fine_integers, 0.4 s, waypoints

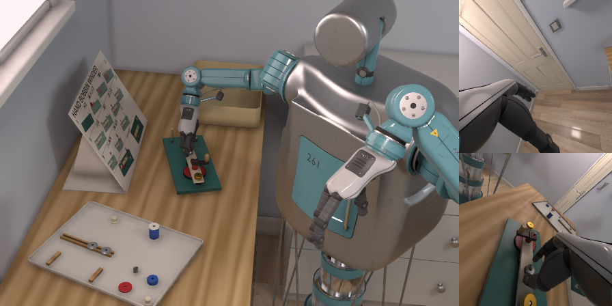R 68 -596 56, -4 0 -100, 82 57 -3, 18, tips 15 25 124, 15 72 125, 7 44 69. L 426 266 504, 0 0 -100, -100 0 0, 96, tips 15 12 123, 21 -106 124, 4 -106 125. Base. Camera 1133 766 1188, -56 -62 -55, -76 65 5
6821,-59569,5633,-14367,-27556,202,1784,1489,2521,12433,1486,7202,12502,657,4409,6921,42575,26636,50363,22206,-22204,1,9600,1516,1199,12309,2119,-10567,12424,408,-10620,12530,0,0,0

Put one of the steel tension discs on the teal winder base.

8444,-58775,8729,-14377,-27524,223,1569,1503,2448,12436,1485,6801,12502,657,4310,7415,42570,26651,50366,22205,-22205,4,9600,1516,1199,12309,2119,-10567,12424,408,-10620,12530,0,0,0
